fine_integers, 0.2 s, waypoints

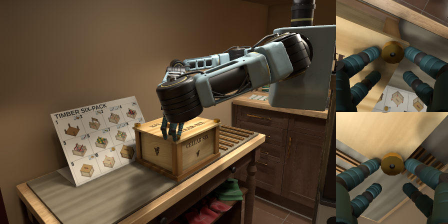R 588 -189 198, 3 -7 -100, 92 38 0, 31, tips 18 -23 131, 19 24 131, -19 23 131, -19 -22 131. L 441 146 198, 8 1 -100, -13 99 0, 29, tips 19 22 131, 19 -23 131, -19 -23 131, -19 23 131. Base. Camera 16 906 533, 48 -83 -27, -87 -49 -3
58849,-18857,19762,17087,25554,-699,3055,1827,-2299,13132,1857,2376,13135,-1857,2254,13098,-1857,-2229,13090,44075,14650,19803,-2046,30508,122,2911,1903,2235,13073,1857,-2296,13090,-1857,-2329,13118,-1857,2329,13114,0,0,0

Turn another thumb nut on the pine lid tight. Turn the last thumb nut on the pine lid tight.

58779,-18858,19700,17593,25096,-647,903,1827,-1699,13132,1857,1776,13135,-1857,1754,13098,-1857,-1729,13090,44117,14596,19653,-1387,30625,13,1979,1903,1835,13073,1857,-1877,13091,-1857,-1914,13116,-1857,1829,13114,10,-27,-3
